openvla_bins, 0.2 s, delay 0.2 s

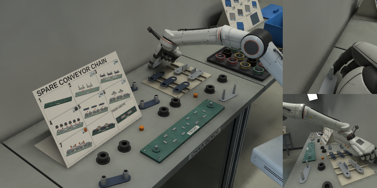R 81 -179 2031, -44 56 70, 57 -43 70, 57, tips 22 12 177, 21 118 178, 9 62 93, -14 58 83, -30 58 75. Base. Camera 968, 3 -84 -54

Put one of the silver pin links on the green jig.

131 130 99 128 130 129 79 128 128 128 128 128 128 128 129 127 128 129 127 128 128 128 128 128 128
